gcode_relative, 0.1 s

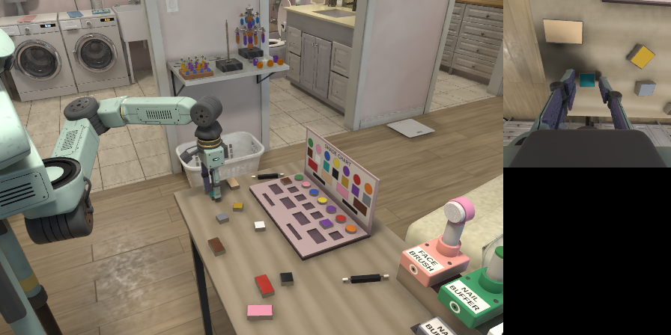R 628 54 873, 0 0 -100, -18 -98 0, 40. Base. Camera 202 -755 1492, 49 70 -52, 81 -59 -3

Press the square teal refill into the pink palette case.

G91 G1 X0.0 Y0.1 Z-1.9 A0.0 B0.0 C0.0 S14.1
